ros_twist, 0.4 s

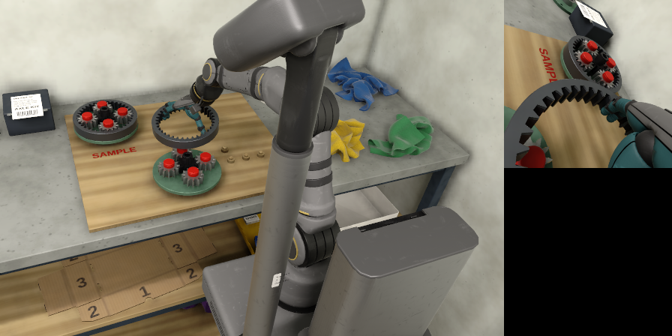R 506 130 103, -7 -4 -100, 85 51 -8, 81, tips 1 -17 97, 18 110 89, 5 111 90. Base. Camera -464 419 814, 69 -35 -63, -38 -92 10

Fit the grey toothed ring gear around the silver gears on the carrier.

twist: {linear: {x: -0.154, y: 0.038, z: -0.022}, angular: {x: -0.01, y: 0.01, z: 0.14}}
gripper: {position: 0.081}
thumb: {thumb_x: 0.000, thumb_y: 0.000, thumb_z: 0.000}
index: {index_x: 0.000, index_y: 0.000, index_z: 0.000}
middle: {middle_x: -0.003, middle_y: -0.001, middle_z: 0.000}
cmd_vel: {linear: {x: 0.000, y: 0.000}, angular: {z: 0.000}}
